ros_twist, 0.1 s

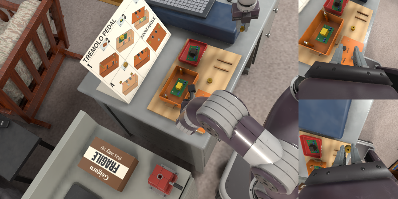R 370 -394 904, 0 0 -100, -90 -44 0, 20. L 402 -39 858, 16 -68 -71, -98 -22 -1, 34. Base. Camera 186 362 1827, 37 -29 -88, -86 -48 -19

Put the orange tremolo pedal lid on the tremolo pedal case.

right_twist: {linear: {x: 0.000, y: 0.000, z: 0.000}, angular: {x: 0.00, y: 0.00, z: 0.00}}
right_gripper: {position: 0.000}
left_twist: {linear: {x: -0.110, y: 0.049, z: -0.054}, angular: {x: 0.03, y: 0.03, z: 0.34}}
left_gripper: {position: 0.034}
cmd_vel: {linear: {x: 0.000, y: 0.000}, angular: {z: 0.00}}
